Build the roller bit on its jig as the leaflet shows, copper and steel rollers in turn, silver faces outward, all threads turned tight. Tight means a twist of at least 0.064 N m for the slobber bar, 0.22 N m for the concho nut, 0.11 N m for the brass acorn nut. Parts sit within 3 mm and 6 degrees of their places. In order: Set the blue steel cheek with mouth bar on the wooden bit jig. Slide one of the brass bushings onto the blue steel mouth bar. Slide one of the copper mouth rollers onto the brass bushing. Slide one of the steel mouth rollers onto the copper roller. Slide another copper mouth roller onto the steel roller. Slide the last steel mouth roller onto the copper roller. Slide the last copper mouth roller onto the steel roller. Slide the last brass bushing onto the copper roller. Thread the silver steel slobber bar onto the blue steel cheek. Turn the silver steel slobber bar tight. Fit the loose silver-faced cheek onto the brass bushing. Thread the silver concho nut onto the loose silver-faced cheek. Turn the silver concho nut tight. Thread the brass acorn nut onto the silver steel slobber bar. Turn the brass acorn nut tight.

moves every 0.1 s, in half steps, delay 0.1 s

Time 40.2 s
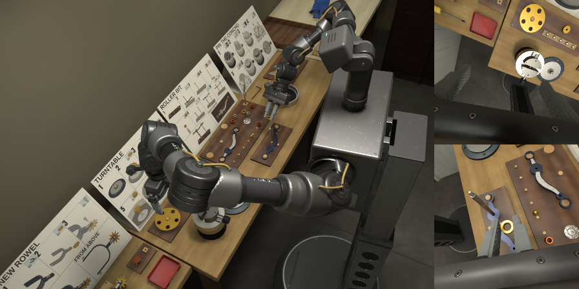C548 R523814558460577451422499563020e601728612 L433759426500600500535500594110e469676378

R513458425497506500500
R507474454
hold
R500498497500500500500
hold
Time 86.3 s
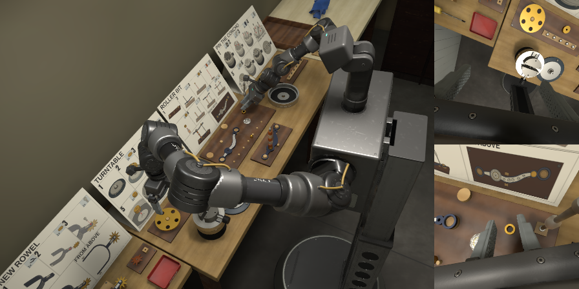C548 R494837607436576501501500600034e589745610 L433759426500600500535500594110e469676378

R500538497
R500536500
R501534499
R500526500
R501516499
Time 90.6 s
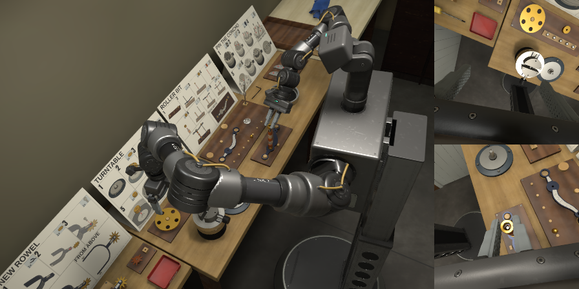C548 R522809541458577451424500565019e597733612 L432759426500600500535500594110e469676378

R503530500
R500518500
R500508500
hold
hold
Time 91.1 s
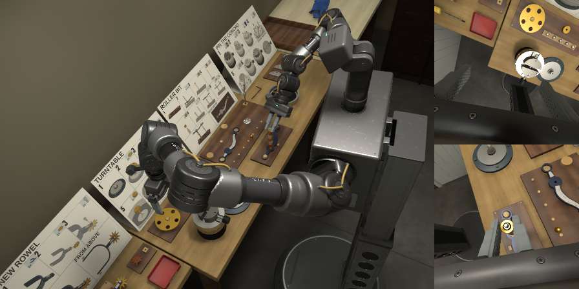C548 R522814541458577451424500565019e596736612 L432759426500600500535500594110e469676378

hold
R500500500500500500515
hold
hold
hold
hold
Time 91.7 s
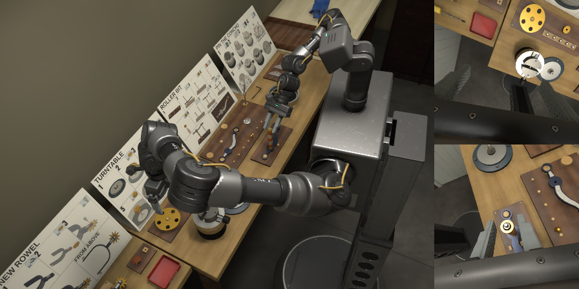C548 R523814541458577451424500565034e596736612 L432759426500600500535500594110e469676378

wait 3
R513490515
R525478534
R521468563506498497500
R506468582511496491500
R483470598518492487500
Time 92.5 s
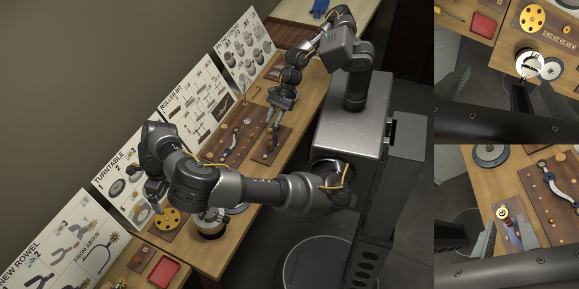C548 R526810550459578453423499564034e603733612 L433759426500600500535500594110e469676378

R464474603522490485500
R454474602523490484500
R453474604525490482500e431470504
R457474602525490485500
R457476602525490485500
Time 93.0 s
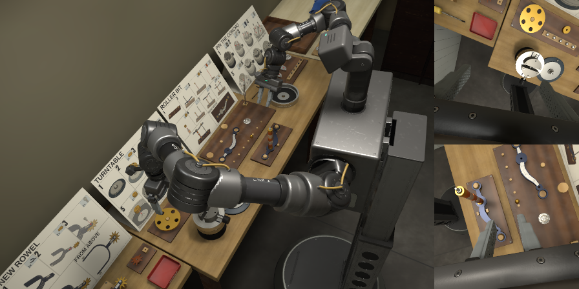C548 R517803574473590465418498558034e596726613 L432759426500600500535500594110e469676378

R459482603526490483500
R456490606528490482500
R456506604525490482500e407470485
R455520605525490482500e399470477
R457530605526490483500e400478473
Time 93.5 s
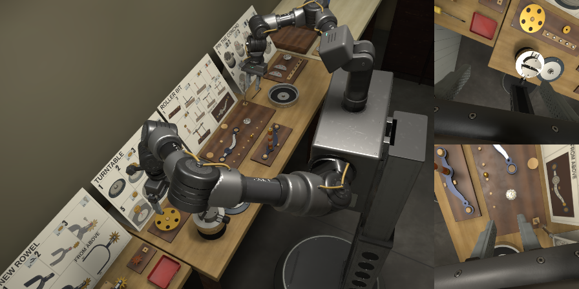C548 R507801600488598482413499550034e577720611 L432759426500600500535500594110e469676378

R460536602528490485500e397484464
R467530589524490486500
R473524570519492491500
R485514540511496494500
R494506516
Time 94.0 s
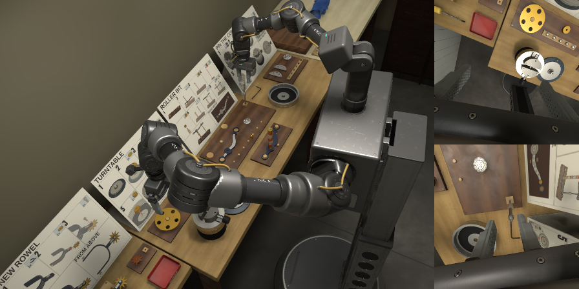C548 R499808620499600498410500543034e555717603 L432759426500600500535500594110e469676378

R499500504503500500500
R501500501
hold
R500510500
R499526499
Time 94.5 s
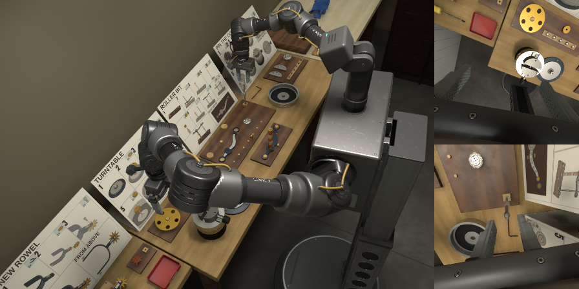C548 R499809621500600500410500543034e553717602 L433759426500600500535500594110e469676378

R500548500
R500566500
R501574501
R500572500
R499562499
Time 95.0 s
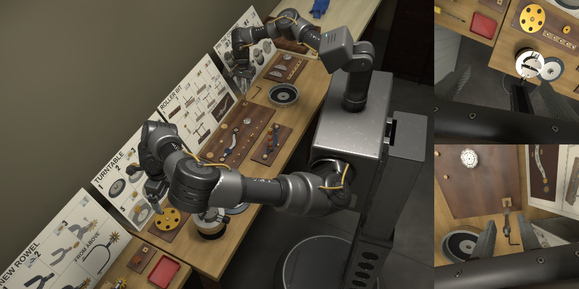C548 R499822621500600500410500543034e550725601 L432759426500600500535500594110e469676378

R500548500
R500530500
R500514500
hold
hold
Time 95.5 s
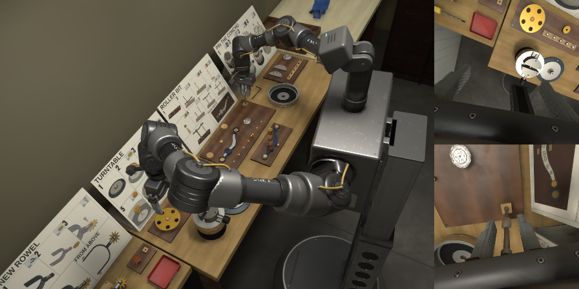C548 R498831621500600500410500543034e548731600 L432759426500600500535500594110e469676378

R500500500500500500466
hold
hold
hold
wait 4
R501478499
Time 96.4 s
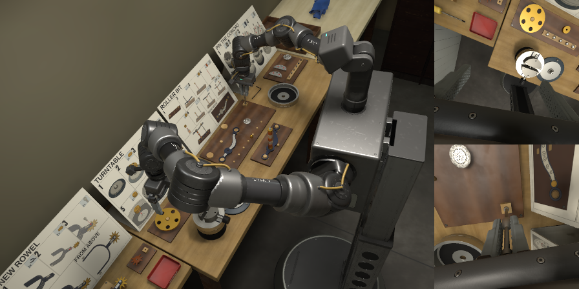C548 R498831621500600500410500543014e548732600 L432759426500600500535500594110e469676378

R505458491500498500500
R517454464500490500500
R531470431500480500500
R542484405500472500500
R545494395500468500500
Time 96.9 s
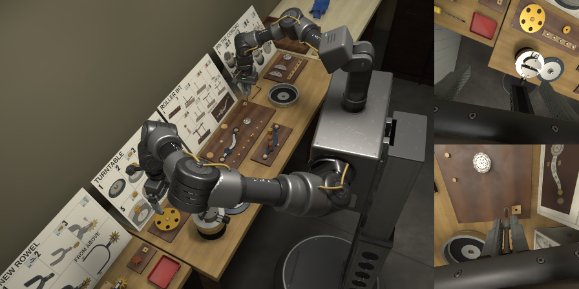C548 R502824613500600501406499535014e554726603 L432759426500600500535500594110e469676378

R547498391499466499500
R548502389499466499500
R552500390499468499500
R558500393499466499500e510496504
R570500404499466499500e516496506
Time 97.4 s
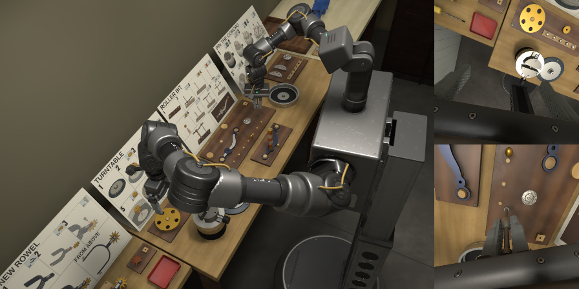C548 R514824586500600501400500508014e562724607 L432759426500600500535500594110e469676378

R577500416497468500500e520498508
R577502435499472499500e520504508
R560500452500478500500
R536500476
R514500491499496499500
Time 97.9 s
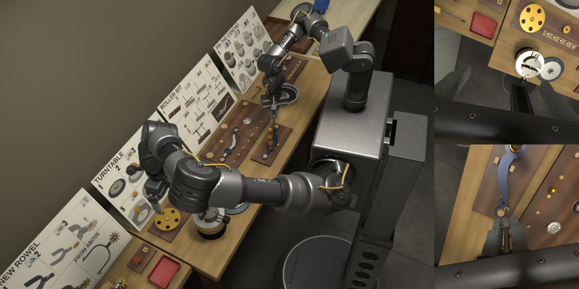C548 R531824570499600501401499484014e566724608 L433759426500600500535500594110e469676378

hold
hold
hold
R501504499500488500500
R501508499500474500500
